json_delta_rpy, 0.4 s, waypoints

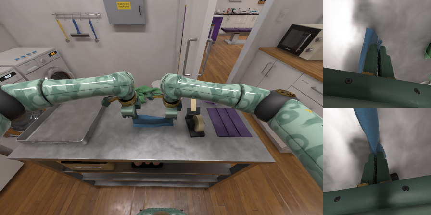R 505 -37 68, 18 0 -98, 98 0 18, 3. L 511 134 70, 17 0 -99, 99 1 17, 4. Base. Head 0 45. Camera 163 0 477, 71 0 -71, 0 -100 0

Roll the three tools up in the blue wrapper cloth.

{"right": {"position": {"x": -32.3, "y": -0.9, "z": -18.7}, "rotation": {"roll": 0.0, "pitch": 0.6, "yaw": 0.1}, "grip": 0.00}, "left": {"position": {"x": -31.4, "y": 1.1, "z": -17.2}, "rotation": {"roll": -0.4, "pitch": 0.1, "yaw": 0.0}, "grip": 0.03}, "head": {"pan": -0.1, "tilt": 0.0}}
